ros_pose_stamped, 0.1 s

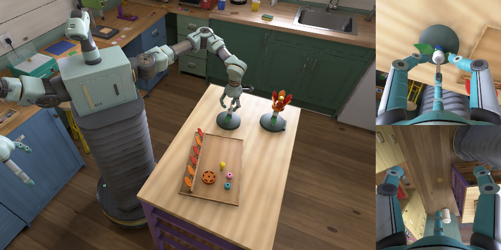R 377 -351 347, 0 0 -100, 0 100 0, 142, tips 0 -82 147, 71 41 147, -71 41 147. L 250 598 127, 0 1 -100, 100 2 0, 46, tips 0 31 147, 27 -16 147, -27 -15 147. Base. Camera 995 -51 991, -61 32 -73, 46 89 0
right_pose: {position: {x: 0.3770, y: -0.3510, z: 0.3473}, orientation: {x: -0.001, y: -1.000, z: 0.000, w: 0.000}}
right_gripper: {position: 0.1421}
right_thumb: {thumb_x: 0.0000, thumb_y: -0.0818, thumb_z: 0.1467}
right_index: {index_x: 0.0707, index_y: 0.0408, index_z: 0.1467}
right_middle: {middle_x: -0.0707, middle_y: 0.0408, middle_z: 0.1467}
left_pose: {position: {x: 0.2500, y: 0.5984, z: 0.1273}, orientation: {x: -0.700, y: -0.714, z: -0.004, w: 0.007}}
left_gripper: {position: 0.0459}
left_thumb: {thumb_x: 0.0000, thumb_y: 0.0312, thumb_z: 0.1467}
left_index: {index_x: 0.0268, index_y: -0.0155, index_z: 0.1471}
left_middle: {middle_x: -0.0267, middle_y: -0.0153, middle_z: 0.1467}
base: {forward: 0.0000, left: 0.0000, turn_left: 0.000}

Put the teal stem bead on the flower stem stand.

right_pose: {position: {x: 0.3769, y: -0.3514, z: 0.3469}, orientation: {x: -0.001, y: -1.000, z: -0.001, w: 0.000}}
left_pose: {position: {x: 0.2550, y: 0.5942, z: 0.1769}, orientation: {x: -0.712, y: -0.702, z: -0.002, w: 0.011}}
left_gripper: {position: 0.0460}
left_thumb: {thumb_x: 0.0000, thumb_y: 0.0314, thumb_z: 0.1467}
left_index: {index_x: 0.0271, index_y: -0.0156, index_z: 0.1470}
left_middle: {middle_x: -0.0273, middle_y: -0.0154, middle_z: 0.1467}
